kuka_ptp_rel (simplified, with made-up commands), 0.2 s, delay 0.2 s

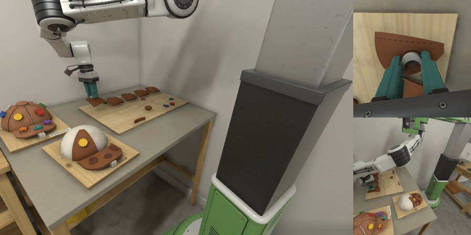R joints -72 81 116 84 -89 -70 51, 721 217 940, -13 -6 -99, 89 43 -15, 28. Torso joints 579. Base. Camera -220 407 1304, 68 -56 -47, -60 -80 8

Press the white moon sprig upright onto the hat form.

PTP_REL {A1 -2.98, A2 0.86, A3 0.78, A4 0.24, A5 -2.85, A6 -0.96, A7 -11.58}
GRIP(0.7)
